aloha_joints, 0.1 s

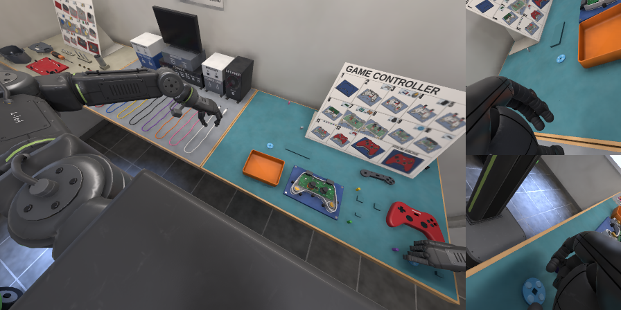R joints 80 80 -113 81 130 -74 -125, 348 -452 10, 0 0 -100, -32 95 0, 24, tips 13 14 90, 13 65 91, 5 36 63, -8 34 55, -17 33 50. L joints 92 86 -105 118 99 -43 -25, 430 303 123, 0 0 -100, -64 77 0, 25, tips 12 -20 105, 20 -58 105, 5 -58 105, -8 -34 55, -18 -33 50. Torso joints 760. Base. Head 29 59. Camera 113 33 565, 45 25 -85, 48 -88 0
[1.602, 1.498, -1.840, 2.058, 1.721, -0.750, -0.438, 0.31, 0.012, -0.020, 0.105, 0.020, -0.058, 0.105, 0.005, -0.058, 0.105, -0.008, -0.034, 0.055, -0.018, -0.033, 0.050, 1.389, 1.404, -1.972, 1.410, 2.270, -1.299, -2.179, 0.30, 0.013, 0.014, 0.090, 0.013, 0.065, 0.091, 0.005, 0.036, 0.063, -0.008, 0.034, 0.055, -0.017, 0.033, 0.050, 0.760, 0.000, 0.000, 0.000, 0.502, 1.024]

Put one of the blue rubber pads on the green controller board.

[1.602, 1.499, -1.840, 2.059, 1.721, -0.750, -0.438, 0.31, 0.012, -0.019, 0.105, 0.020, -0.058, 0.105, 0.005, -0.058, 0.105, -0.008, -0.034, 0.055, -0.018, -0.033, 0.049, 1.363, 1.383, -1.976, 1.390, 2.280, -1.278, -2.204, 0.30, 0.013, 0.013, 0.090, 0.013, 0.065, 0.091, 0.006, 0.036, 0.062, -0.008, 0.034, 0.055, -0.018, 0.033, 0.049, 0.760, 0.000, 0.000, 0.000, 0.502, 1.023]
